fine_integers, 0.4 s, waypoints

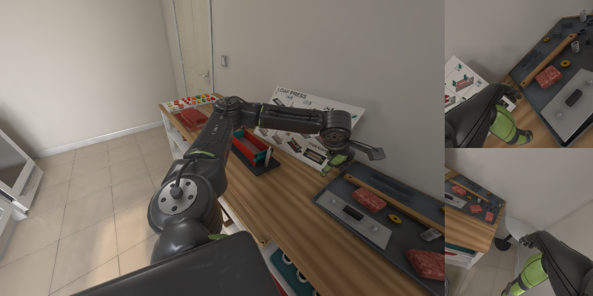R 281 -286 365, 0 0 -100, 100 0 0, 96, tips 15 -12 123, 21 106 124, 4 106 125, -13 107 122, -28 104 102. L 547 309 112, -1 2 -100, -100 -8 1, 69, tips 15 -5 125, 23 -89 125, 6 -89 125, -10 -40 66, -21 -39 59. Base. Head 71 37. Camera 50 82 497, 26 75 -61, 94 -33 0
28094,-28614,36518,-22215,-22213,36,9600,1497,-1204,12306,2111,10565,12424,396,10632,12533,-1253,10668,12163,-2814,10436,10223,54681,30857,11153,-23029,21280,262,6922,1510,-491,12467,2350,-8884,12532,587,-8942,12514,-975,-4011,6586,-2141,-3910,5930,0,0,0,12369,6495

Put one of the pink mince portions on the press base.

28135,-28737,36457,-22210,-22207,33,9600,1492,-1200,12307,2112,10562,12425,393,10631,12533,-1256,10666,12164,-2816,10434,10224,64983,19819,7509,-22558,21769,97,7014,1512,-394,12465,2352,-8911,12531,590,-8921,12513,-976,-4013,6597,-2123,-3919,5928,7,-6,-2,12364,6495
